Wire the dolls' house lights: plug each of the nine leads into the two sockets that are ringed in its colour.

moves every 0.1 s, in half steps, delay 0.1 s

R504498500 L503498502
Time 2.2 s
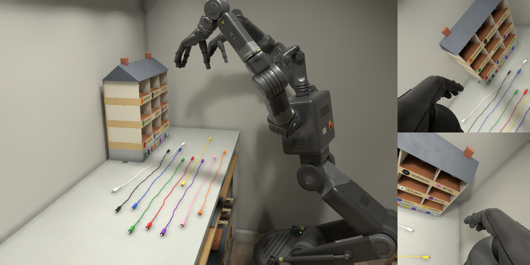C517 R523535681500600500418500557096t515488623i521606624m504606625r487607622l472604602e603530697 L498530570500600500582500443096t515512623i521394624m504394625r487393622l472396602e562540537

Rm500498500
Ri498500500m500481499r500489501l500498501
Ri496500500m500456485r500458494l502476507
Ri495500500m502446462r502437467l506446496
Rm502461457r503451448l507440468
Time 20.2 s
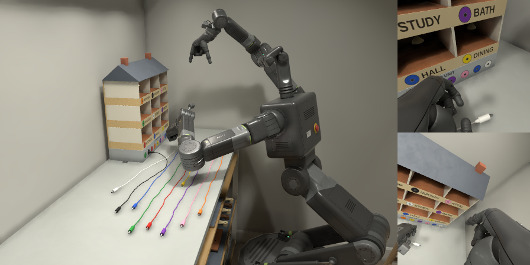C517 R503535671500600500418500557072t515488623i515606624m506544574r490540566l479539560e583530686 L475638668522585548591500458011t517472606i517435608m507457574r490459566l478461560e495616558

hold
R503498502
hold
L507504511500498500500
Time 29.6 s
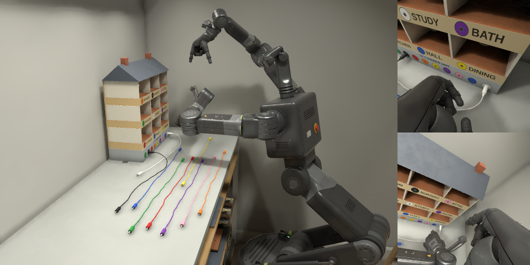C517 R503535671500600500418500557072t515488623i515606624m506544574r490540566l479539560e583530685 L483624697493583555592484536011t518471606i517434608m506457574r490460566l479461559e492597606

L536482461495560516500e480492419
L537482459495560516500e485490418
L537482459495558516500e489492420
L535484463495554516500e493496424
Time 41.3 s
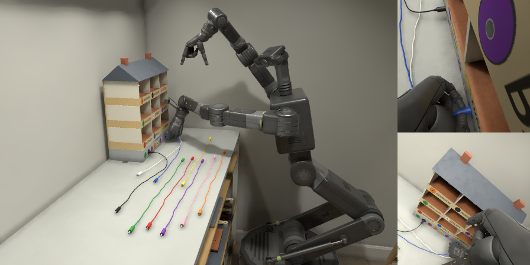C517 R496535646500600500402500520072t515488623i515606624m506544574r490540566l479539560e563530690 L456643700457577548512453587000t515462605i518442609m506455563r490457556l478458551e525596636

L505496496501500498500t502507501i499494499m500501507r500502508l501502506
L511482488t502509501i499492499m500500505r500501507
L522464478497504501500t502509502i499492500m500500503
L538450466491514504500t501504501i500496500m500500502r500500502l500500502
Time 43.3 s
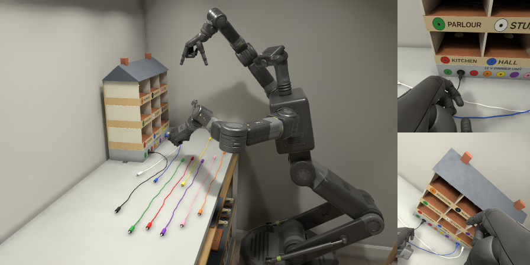C517 R495535645500600500402500520072t515488623i515606624m506544574r490540566l479539560e564530691 L478627626502583556600494505010t517471607i518435608m506457574r490460566l478461559e540591528

L507536412498548511500
L506552446498534508500
L505556475498518503500
L504538498
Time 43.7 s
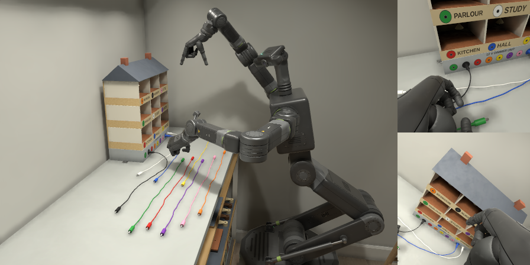C517 R495535645500600500402500520072t515488623i515606624m506544574r490540566l479539560e564530691 L480637611513584552597500476010t517471607i518435608m506457574r490460566l478461559e549595521

L502514501499502502500
hold
hold
hold
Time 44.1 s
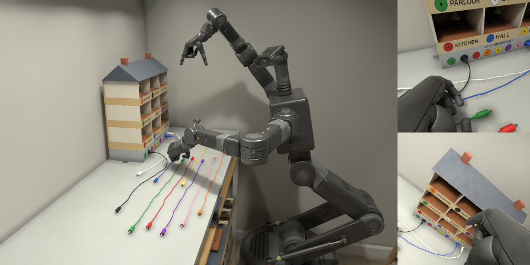C517 R495535646500600500402500520072t515488623i515606624m506544574r490540566l479539560e564530691 L479639611513584552597500475010t517471607i518435608m506457574r490460566l478461559e549595520

hold
hold
L502496504
hold
hold
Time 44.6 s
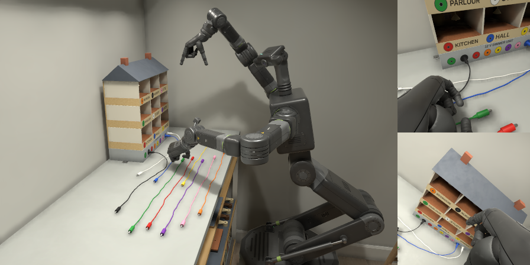C517 R495535646500600500402500520072t515488623i515606624m506544574r490540566l479539560e564530691 L480639611513585552597500475010t517471607i518435608m506457574r490460566l478461559e549595521

hold
L507510525
L511522545498498499500e474500517
L513532549
L511530534
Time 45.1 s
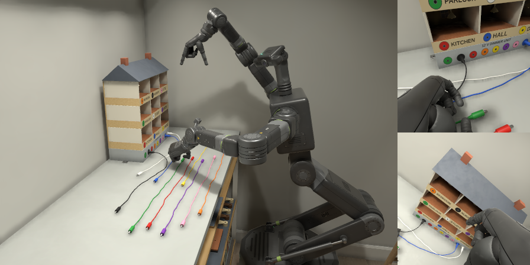C517 R495535645500600500402500520072t515488623i515606624m506544574r490540566l479539560e564530691 L481642616513585551597500476010t517471607i518435608m506457574r490460566l478461559e545595523

L508530518
L505524507
L503514502
hold
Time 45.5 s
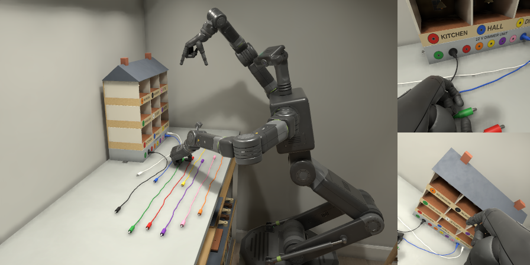C517 R495535645500600500402500520072t515488623i515606624m506544574r490540566l479539560e564530691 L481648619513585552597500476010t517471606i518435607m506457574r490460566l478461559e544597524

hold
Lt500501500
hold
hold
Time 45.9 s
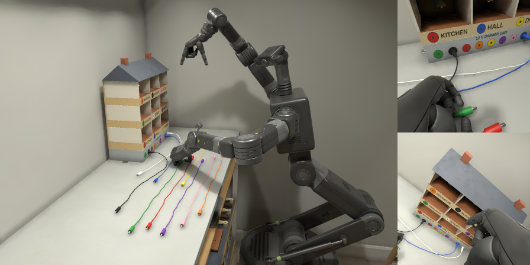C517 R495535646500600500402500520072t515488623i515606624m506544574r490540566l479539560e563530691 L481648619513585551597500476010t518471606i518435607m506457574r490460566l478461559e544597524

Li500500501
hold
hold
hold
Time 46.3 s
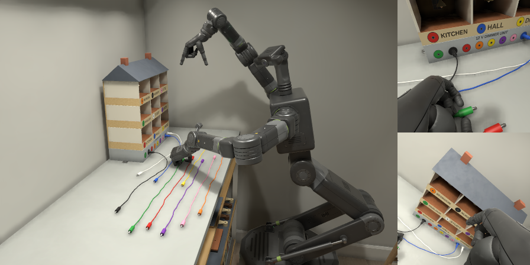C517 R495535646500600500402500520072t515488623i515606624m506544574r490540566l479539560e563530691 L481648619513585551597500476010t518471606i518435608m506457574r490460566l478461559e544597524

Lt500496500i500505500
hold
Lt500496500
Lt500497500i501505500
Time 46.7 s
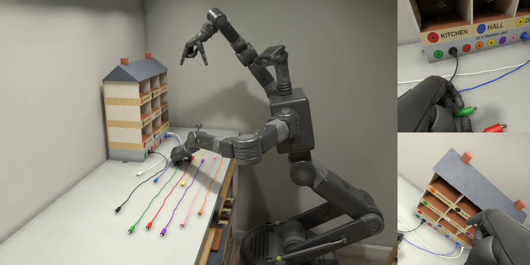C517 R495535646500600500402500520072t515488623i515606624m506544574r490540566l479539560e564530691 L481648619513585551597500476006t518469606i518439607m506457574r490460566l478461559e544597524

hold
Lt499497500i500504500
Lt499498499i500503499
Lt501487492i503513492m500500497r500500498l501500498
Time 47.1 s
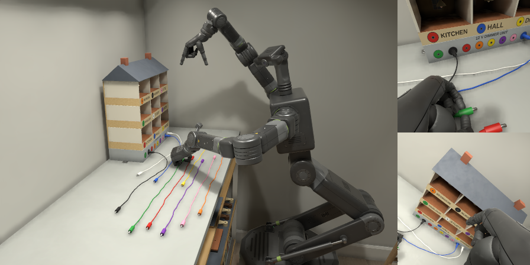C517 R495535646500600500402500520072t515488623i515606624m506544574r490540566l479539560e564530691 L481648619513585551597500476002t518466606i518443608m506457574r490460566l478461559e544597524

Lt503477485i505521484r500500497
Lt504474482i506524481m500500497r500500497l501500497
L502492501m500500497r500500497
L502474501t503474482m500500497r500500497l501500498
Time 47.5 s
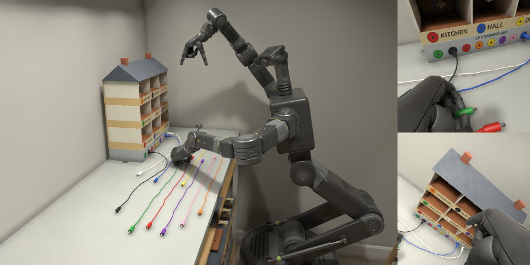C517 R495535645500600500402500520072t515488623i515606624m506544574r490540566l479539560e564530691 L482648619513585551597500476000t518464606i519444608m506457570r490460563l479461556e544597524

L494454503500490500500i506524481m500500497r500500497l500500498
L477442503499474497500t503478486i505522485m500500497r500500497l500500498
L460444505499458495500t502482489i504518488m500500497l500500498
L446450506500446493500t501487492i503514491m500500497r500499497l500499498e461480531
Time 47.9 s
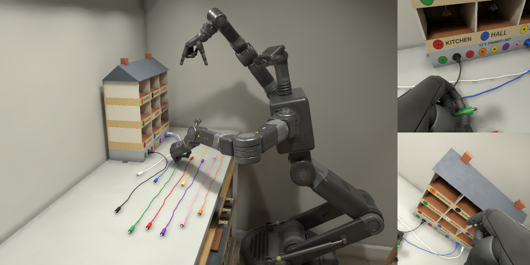C517 R495535645500600500402500520072t515488623i515606624m506544574r490540566l479539560e564530691 L478640620508585552599498487000t518464606i518444608m507457567r490460560l479461554e542595526

L443460506500440493500t502484490i504516489m500500497l500499498
L444464505500438493500m500500497r500499498l500499498
L449470505500438493500m500499498
L458476506500438493500t502482489i504518488r499499499l500499499
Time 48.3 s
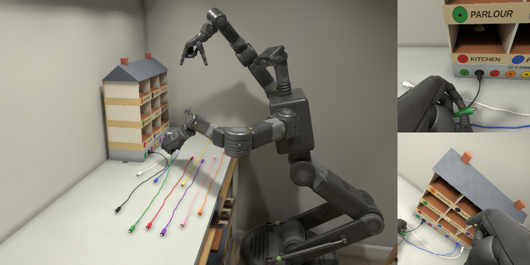C517 R495535646500600500402500520072t515488623i515606624m506544574r490540566l479539560e564530690 L465631620489585552594492532000t518464606i518444608m507456563r490459557l478459551e532592534

L466486506500438493500t502484491i504516490m500498499e453486558
L474494506501438494500r500499499l500499499e456486560
L479502504501438494500r500498499e459492564
L486508504501438494500t502487493i503513492e461498563
